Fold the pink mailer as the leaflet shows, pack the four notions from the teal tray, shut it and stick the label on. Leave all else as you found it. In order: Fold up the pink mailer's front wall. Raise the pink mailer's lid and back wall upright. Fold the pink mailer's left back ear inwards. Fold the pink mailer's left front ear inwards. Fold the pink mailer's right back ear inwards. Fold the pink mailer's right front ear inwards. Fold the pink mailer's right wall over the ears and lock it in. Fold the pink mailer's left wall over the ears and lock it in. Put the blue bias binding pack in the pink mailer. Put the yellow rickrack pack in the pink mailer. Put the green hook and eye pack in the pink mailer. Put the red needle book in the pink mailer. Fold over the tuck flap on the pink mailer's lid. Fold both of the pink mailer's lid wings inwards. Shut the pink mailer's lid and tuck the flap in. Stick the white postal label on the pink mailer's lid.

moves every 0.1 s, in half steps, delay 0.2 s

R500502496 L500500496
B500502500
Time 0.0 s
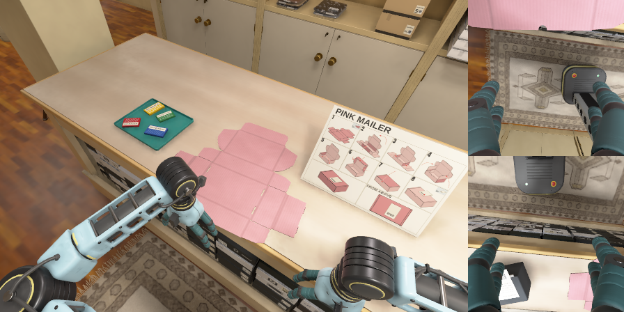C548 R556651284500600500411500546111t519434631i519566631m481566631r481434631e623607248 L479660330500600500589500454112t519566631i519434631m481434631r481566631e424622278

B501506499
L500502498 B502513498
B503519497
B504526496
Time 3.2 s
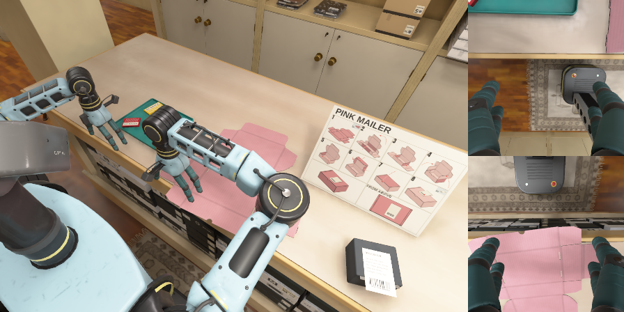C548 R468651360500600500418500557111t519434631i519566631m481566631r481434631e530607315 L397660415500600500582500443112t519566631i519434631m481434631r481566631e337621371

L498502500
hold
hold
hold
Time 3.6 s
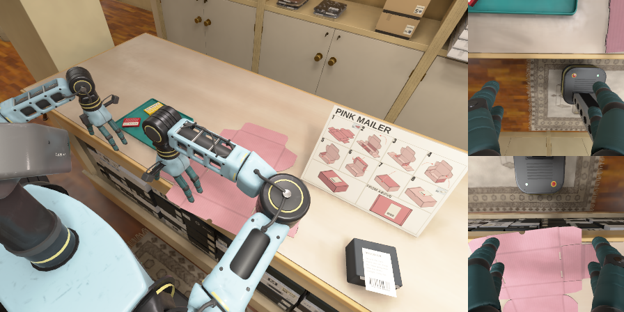C548 R468651360500600500418500557111t519434631i519566631m481566631r481434631e530607316 L397660416500600500583499444112t519566631i519434631m481434631r481566631e337622371

hold
R500502498502500500500
R498502506506500500500
R497504518512498502500
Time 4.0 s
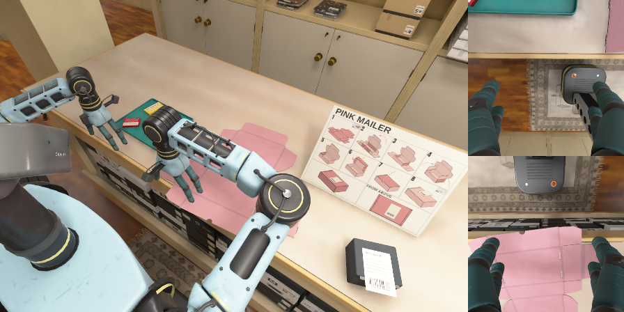C548 R468651360500600500418500557111t519434631i519566631m481566631r481434631e530607316 L397660415500600500582500443112t519566631i519434631m481434631r481566631e337622371

R497504532522496503500e502490496
R496504548532494505500e504482492
R494500562540492505500e504476490
R491492576550486506500e504472488
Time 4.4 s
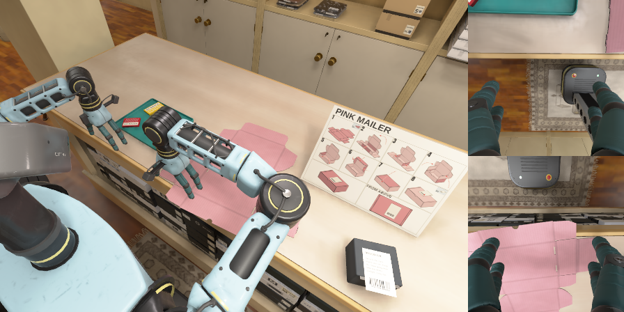C548 R467651365498599511417493555111t519434631i519566631m481566631r481434631e530606315 L397660416500600500583500444112t519566631i519434631m481434631r481566631e337621371

R491482588560480506500e509472484
R487470594568472504500e511470480
R483456593574462503500e511468478
R475440587578452499500e511462474
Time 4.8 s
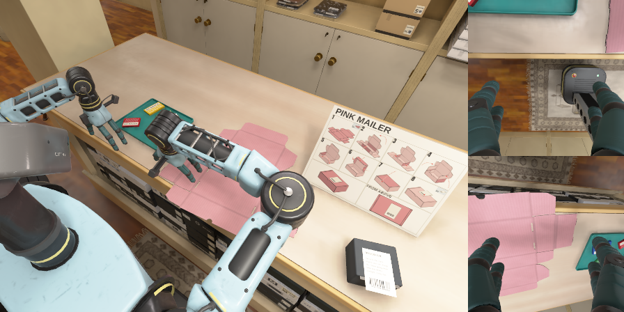C548 R465649381492590542412474540111t519434631i519566631m481566631r481434631e531601313 L397660416500600500583500444112t519566631i519434631m481434631r481566631e337621371

R463426573582442497500e511462472
R450418552584430493500e511462470
R435416524584420489500e511466470
R420424489583408485500e511470472
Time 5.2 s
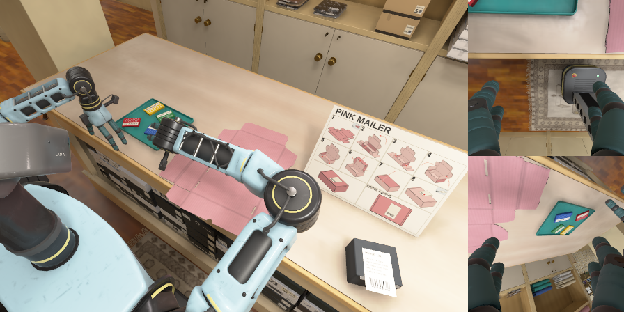C548 R459636397473562574406467494111t519434631i519566631m481566631r481434631e533595308 L397660416500600500583500443112t519566631i519434631m481434631r481566631e337622371

R406440453577398485500e509480478
R395462418571388485500
R392492388560380488500e500512506
R397522362548374490500e495530524
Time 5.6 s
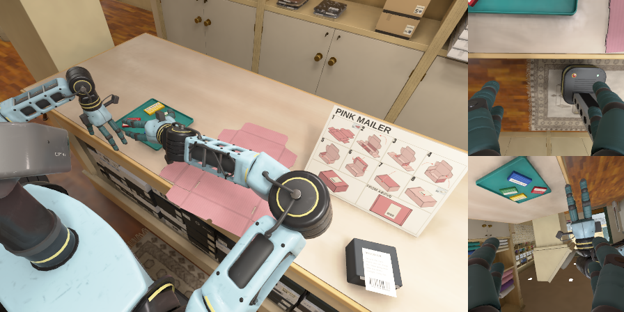C548 R442624392433531568427493432111t519434631i519566631m481566631r481434631e535591305 L397660415500600500583500444112t519566631i519434631m481434631r481566631e337622371

R414556339532370487500e489548538
R442586324515370479500e484564545
R478606327493382462500e478570547
R516616346478408439500e479562539
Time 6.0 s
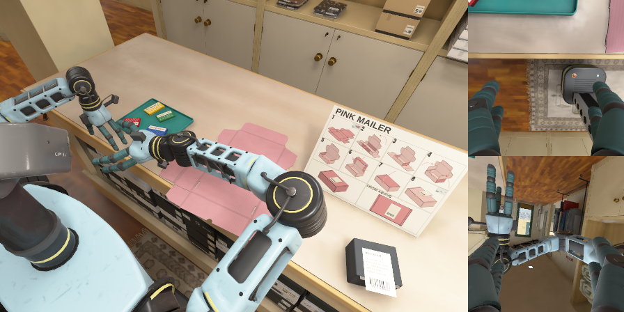C548 R425630364404527509496516401111t519434631i519566631m481566631r481434631e534599310 L397660416500600500583500444112t519566631i519434631m481434631r481566631e337622371

R542612381471444417500e479542529
R559598420475480403500e479512519
R566578452484510397500e484494511
R569560476498532400500e484474505
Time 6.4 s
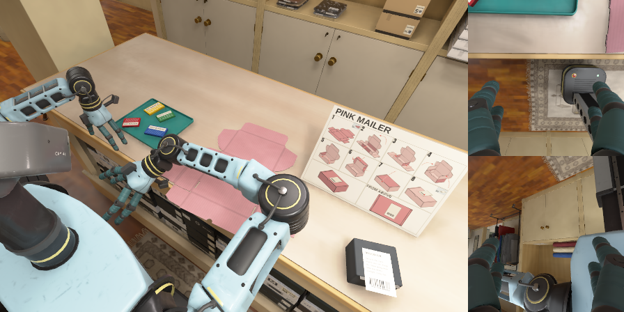C548 R430650341429561465538492408111t519434631i519566631m481566631r481434631e531607315 L397660416500600500583500444112t519566631i519434631m481434631r481566631e337621371

R572544491511544406500e486462499
R576532499523552413500e488450494
R580518505533556421500e488446490
R580508511541558429500e486444488
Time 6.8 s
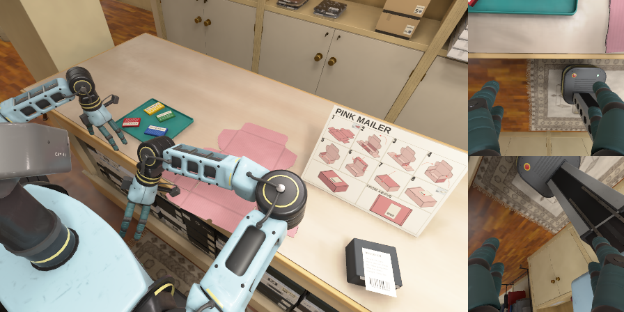C548 R444660339468592480507481402111t519434631i519566631m481566631r481434631e529602315 L397660416500600500583500444112t519566631i519434631m481434631r481566631e337622371

R578496513546556440500e487444486
R572488515550552450500e487444484
R564482512551546460500e487446482
R556478512549540468500e487450482
